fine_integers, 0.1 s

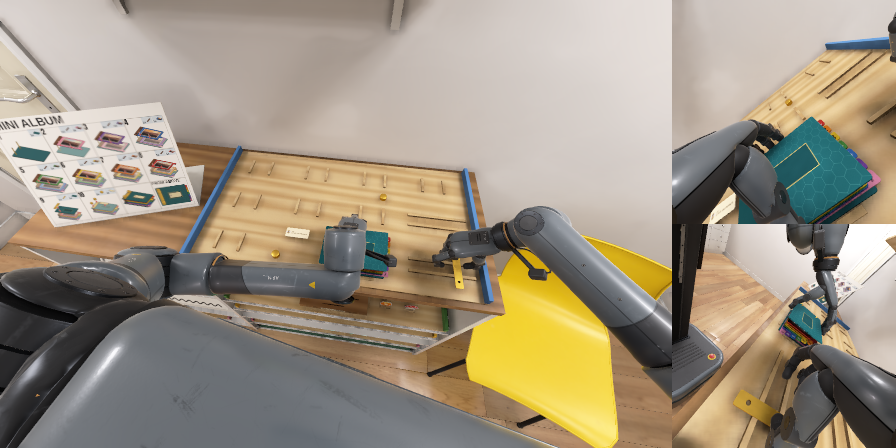R 478 -176 38, 0 0 -100, -12 99 0, 30, tips 17 14 111, 27 77 110, 6 43 75, -13 40 66. L 437 76 58, 2 -1 -100, -99 -17 -2, 96, tips 17 18 118, 30 -112 120, 6 -112 122, -18 -111 120. Base. Head 19 56. Camera 118 23 645, 53 18 -83, 32 -95 0
47817,-17648,3801,-1811,31326,-21,2982,1711,1396,11052,2671,7716,11034,560,4339,7485,-1311,4019,6640,43673,7598,5800,-24008,20221,-335,9600,1713,1842,11848,2969,-11162,11998,560,-11211,12158,-1842,-11140,11974,0,0,0,3239,9801

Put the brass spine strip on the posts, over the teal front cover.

48274,-18981,4087,-717,31372,-22,1838,1711,2396,10752,2571,6916,10934,560,4340,7495,-1317,4018,6650,43591,7562,8088,-24000,20216,-331,9600,1713,2142,11748,2969,-11462,11898,560,-11437,12014,-1842,-11340,11774,1,0,-2,3266,9788
